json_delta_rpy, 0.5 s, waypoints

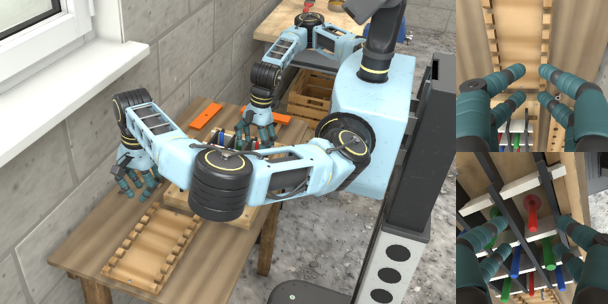R 333 -92 63, 4 11 -99, -93 36 0, 51, tips 19 -34 131, 19 34 131, -19 34 131, -19 -34 131. L 483 290 140, 0 0 -100, 100 0 0, 13, tips 19 15 131, 19 -15 131, -19 -15 131, -19 14 131. Base. Camera 38 969 836, 27 -76 -59, -93 -36 4

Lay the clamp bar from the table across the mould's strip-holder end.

{"right": {"position": {"x": 4.0, "y": -2.6, "z": 20.8}, "grip": 0.47, "thumb": {"thumb_x": 0.0, "thumb_y": -0.9, "thumb_z": -0.5}, "index": {"index_x": 0.0, "index_y": 1.1, "index_z": -0.4}, "middle": {"middle_x": 0.0, "middle_y": 0.0, "middle_z": 0.3}, "ring": {"ring_x": 0.0, "ring_y": 0.2, "ring_z": 0.3}}, "left": {"position": {"x": -0.1, "y": 0.2, "z": 0.0}, "grip": 0.11, "thumb": {"thumb_x": 0.0, "thumb_y": 0.1, "thumb_z": 0.0}, "index": {"index_x": 0.0, "index_y": -0.1, "index_z": 0.0}, "middle": {"middle_x": 0.0, "middle_y": -0.7, "middle_z": 0.0}, "ring": {"ring_x": 0.0, "ring_y": 0.1, "ring_z": 0.0}}}
